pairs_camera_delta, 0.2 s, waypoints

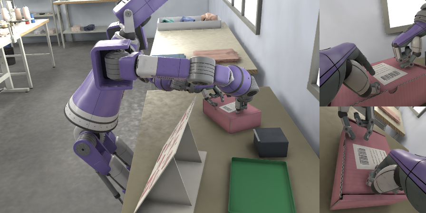R 375 40 1527, 6 88 47, 9 -47 88, 0, tips 28 62 105, 21 42 63, 6 40 64, -10 38 59. L 292 -23 1610, 58 81 -4, -81 59 3, 9, tips 16 -31 122, 15 -66 126, 6 -44 74, -10 -40 66. Base. Camera 1579, -5 -90 -43

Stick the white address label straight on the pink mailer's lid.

R: position x=+1 y=+4 z=+2 rotation rx=-0.2 ry=-0.1 rz=+0.1 thumb thumb_x=-1 thumb_y=+0 thumb_z=+1 index index_x=+0 index_y=-1 index_z=+1 middle middle_x=+0 middle_y=-1 middle_z=+0 ring ring_x=+0 ring_y=+0 ring_z=+0 | L: position x=+0 y=+11 z=+3 rotation rx=+0.3 ry=-0.5 rz=+0.8 grip=+35 thumb thumb_x=-7 thumb_y=+35 thumb_z=+1 index index_x=-1 index_y=-1 index_z=+0 middle middle_x=+0 middle_y=+0 middle_z=-1 ring ring_x=+0 ring_y=+0 ring_z=+0 | base forward=+0 left=+0 turn_left=+0.0
